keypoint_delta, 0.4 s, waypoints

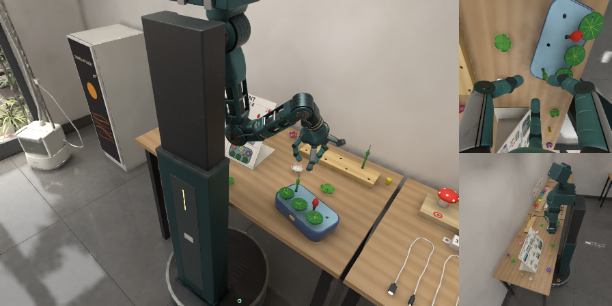R 287 663 825, -2 100 -2, -92 -2 -38, 49, tips 0 -32 152, 28 16 152, -28 16 152. Base. Camera 845, 1 61 80, 100 -1 0

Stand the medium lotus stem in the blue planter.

R642487571499498505509501504t500500500i500501500m501500500 B500500500
